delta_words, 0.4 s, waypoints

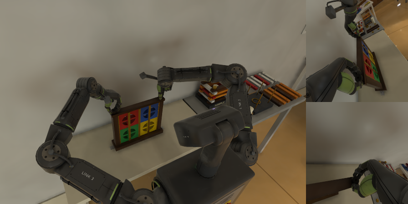R 77 693 853, -1 100 0, 16 0 99, 18, tips 14 30 124, 24 62 124, 6 63 125, -10 43 56, -22 41 51. L -156 693 724, 0 100 0, -66 0 -75, 17, tips 16 -31 124, 24 -62 125, 6 -64 125, -10 -43 56, -22 -42 51. Base. Camera 1736, 3 66 75, 100 -5 0

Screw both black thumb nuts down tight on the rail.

R left 1 away 2 cw 45 close 15t504517495i499496499m499494498r500499500l500500500 L left 1 cw 45 close 15t499484495i498510497m499510496r500500500l501500500 B500500500
